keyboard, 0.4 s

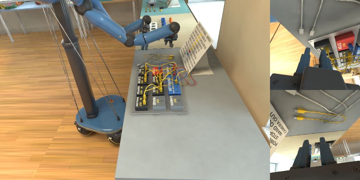R 205 627 1432, -10 75 66, -99 -2 -12, 25. L 15 663 1434, -15 85 -50, 80 -18 -57, 25. Base. Camera 807, -6 60 80, 100 9 0

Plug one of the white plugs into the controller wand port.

L> d4 f68 s13 i5 e5 j6
